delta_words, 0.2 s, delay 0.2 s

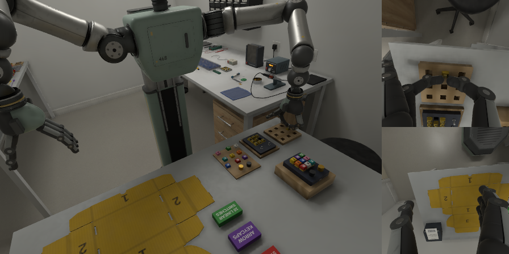R -430 340 429, 0 100 0, 89 0 46, 126, tips 0 -75 145, 23 74 147, 0 74 147, -23 74 147. L 376 578 777, 0 100 0, 47 0 -88, 4, tips 0 11 129, 23 -100 131, 0 -10 131, -23 -103 129. Base. Camera 603, -6 56 82, 99 10 0

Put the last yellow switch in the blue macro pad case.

R right 0 L down 8 tipaway 0 close 4t500497501i500498498m500503501r500500500
